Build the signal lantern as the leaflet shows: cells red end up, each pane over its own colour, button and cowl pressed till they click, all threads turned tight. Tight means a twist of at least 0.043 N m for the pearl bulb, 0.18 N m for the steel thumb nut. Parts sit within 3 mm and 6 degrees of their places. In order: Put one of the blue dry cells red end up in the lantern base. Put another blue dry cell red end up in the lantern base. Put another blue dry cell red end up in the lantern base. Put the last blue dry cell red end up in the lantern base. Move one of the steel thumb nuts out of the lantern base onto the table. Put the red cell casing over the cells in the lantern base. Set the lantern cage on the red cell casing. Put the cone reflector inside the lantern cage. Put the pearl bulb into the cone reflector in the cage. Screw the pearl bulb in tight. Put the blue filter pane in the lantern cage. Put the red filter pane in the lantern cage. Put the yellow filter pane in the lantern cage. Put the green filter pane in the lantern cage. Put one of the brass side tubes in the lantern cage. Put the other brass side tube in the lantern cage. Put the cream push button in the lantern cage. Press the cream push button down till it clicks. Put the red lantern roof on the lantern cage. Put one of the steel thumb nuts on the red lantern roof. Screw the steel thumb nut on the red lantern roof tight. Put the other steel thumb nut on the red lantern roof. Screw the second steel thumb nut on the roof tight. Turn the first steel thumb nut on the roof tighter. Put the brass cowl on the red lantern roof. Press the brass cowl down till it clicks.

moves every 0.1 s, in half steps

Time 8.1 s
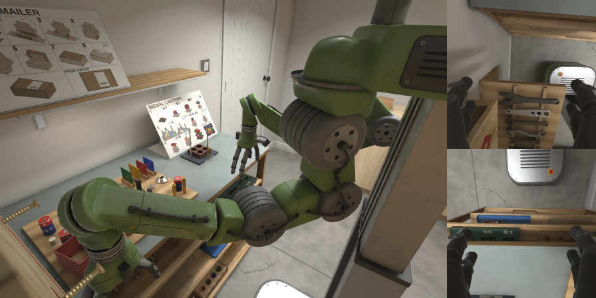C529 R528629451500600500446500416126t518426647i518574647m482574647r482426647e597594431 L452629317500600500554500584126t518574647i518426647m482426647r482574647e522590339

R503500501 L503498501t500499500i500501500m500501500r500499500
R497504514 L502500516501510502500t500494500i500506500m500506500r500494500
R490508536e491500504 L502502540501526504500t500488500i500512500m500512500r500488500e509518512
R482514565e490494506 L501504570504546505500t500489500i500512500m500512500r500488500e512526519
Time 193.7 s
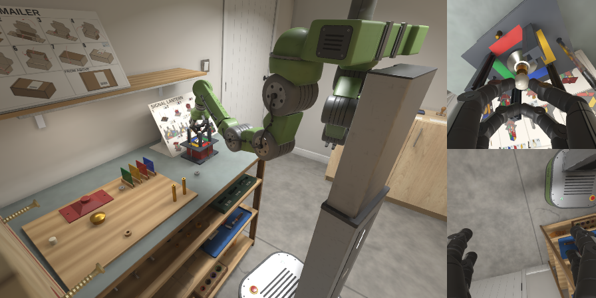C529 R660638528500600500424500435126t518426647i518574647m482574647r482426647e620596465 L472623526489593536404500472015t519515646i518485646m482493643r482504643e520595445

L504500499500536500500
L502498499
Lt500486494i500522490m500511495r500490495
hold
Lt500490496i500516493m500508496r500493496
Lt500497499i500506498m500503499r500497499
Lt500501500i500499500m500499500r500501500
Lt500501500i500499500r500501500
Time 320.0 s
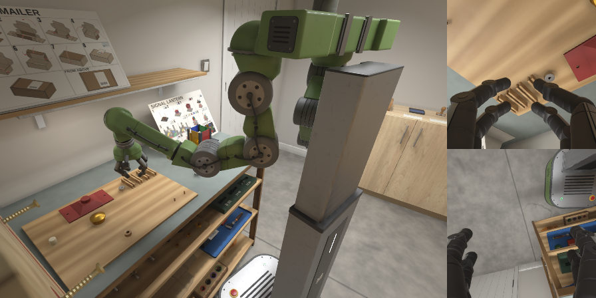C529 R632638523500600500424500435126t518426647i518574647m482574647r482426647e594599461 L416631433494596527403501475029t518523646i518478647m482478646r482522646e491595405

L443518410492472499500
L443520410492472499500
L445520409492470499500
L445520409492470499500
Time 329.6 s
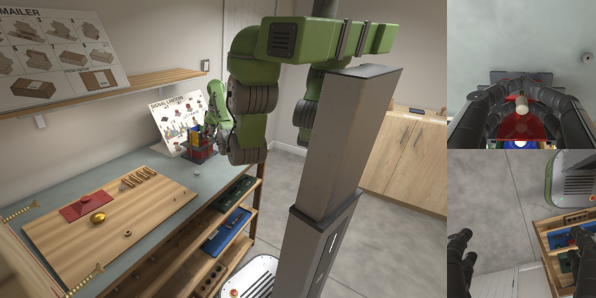C529 R633638523500600500424500435126t518426647i518574647m482574647r482426647e594600461 L490628511492600505444500417000t518507646i518495646m482486646r482517647e511597440

hold
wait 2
L498500497
hold
L498498497
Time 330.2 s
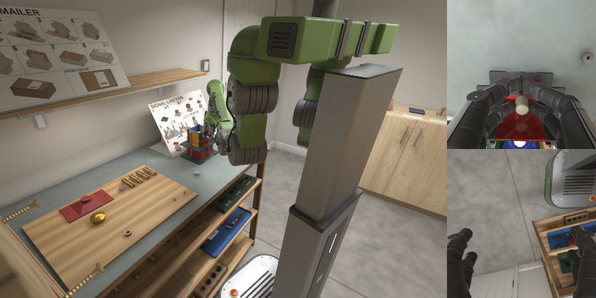C529 R633638523500600500424500435126t518426647i518574647m482574647r482426647e594600461 L489628511492600505444500417000t518507646i518494646m482486646r482517647e511598440

hold
hold
L500500497
L500504497
L502506499
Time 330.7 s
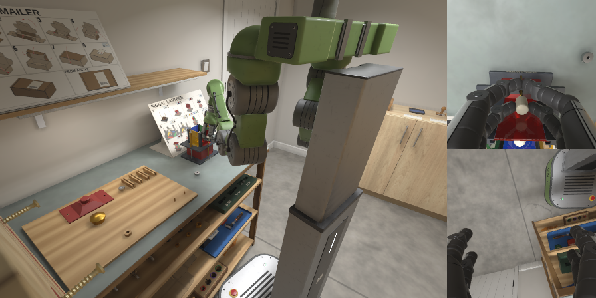C529 R633638523500600500424500435126t518426647i518574647m482574647r482426647e594600461 L489629511492600505444500417000t518507646i518494646m482486646r482517647e511598440

L502508499
L502510499e499502498
L500512497e499500496
L500512497e499500496
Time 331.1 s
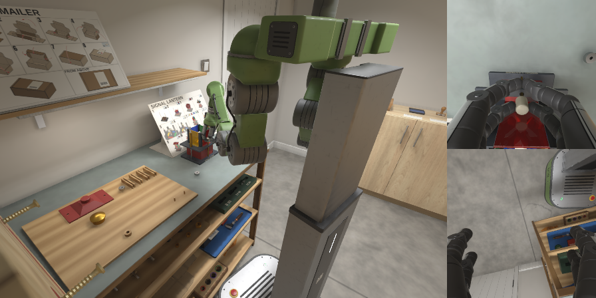C529 R633638523500600500424500435126t518426647i518574647m482574647r482426647e594600461 L489631512492600505444500417000t518507646i518494646m482486646r482517647e511598440

L500510497e500504497
L500508497e499502498
L500510497i500504498e499504498
L500510497e499504498
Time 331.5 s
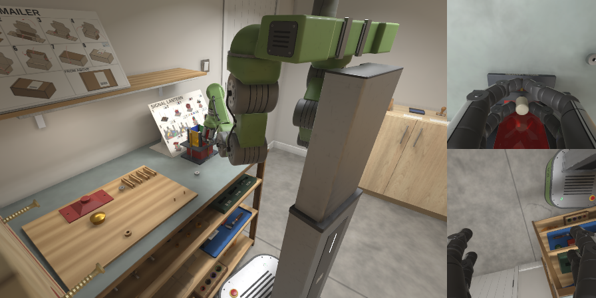C529 R633638523500600500424500435126t518426647i518574647m482574647r482426647e594600461 L489633512492600505444500417000t518507646i518494646m482486646r482517647e511599439

Le499504498
hold
L500500497
hold
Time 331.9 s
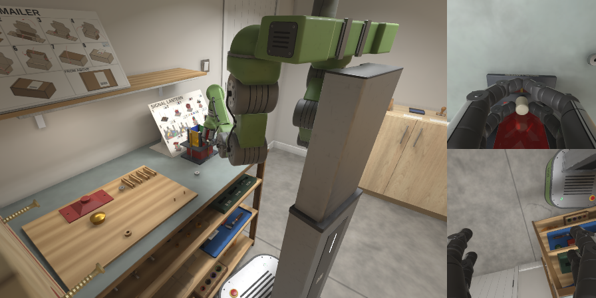C529 R633638523500600500424500435126t518426647i518574647m482574647r482426647e594600461 L489634511492600505444500417000t518507646i518495646m482486646r482517647e511600439

hold
L500498497i500503499
L500496497t500502500i500499500m500502499r500497499
Lt500510501i500489501m500497500r500501500
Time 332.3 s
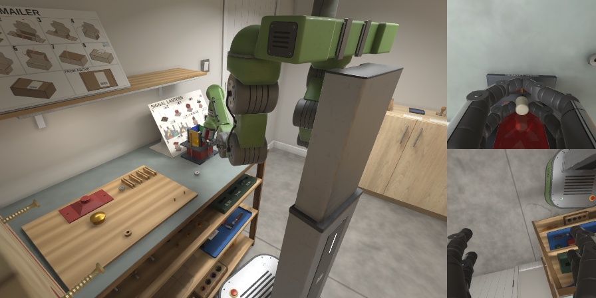C529 R633638523500600500424500435126t518426647i518574647m482574647r482426647e594600461 L489634511492600505444500417000t518508646i518494646m482486646r482517647e511600439

Lt500515500i500483501m500493500r500504500
Lt500513500i500484501m500493500r500504500
Li500490500
Lt500502500m500498500
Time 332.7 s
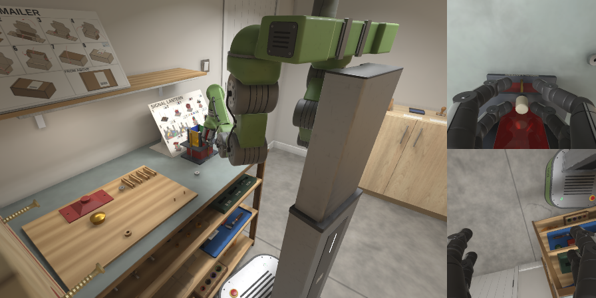C529 R633638523500600500424500435126t518426647i518574647m482574647r482426647e594600461 L489634511492600505444500417028t518523646i518478647m482479646r482521647e511600439

L499498498i500499500
L499492498
L500484497t500499500
L499480496i500501500
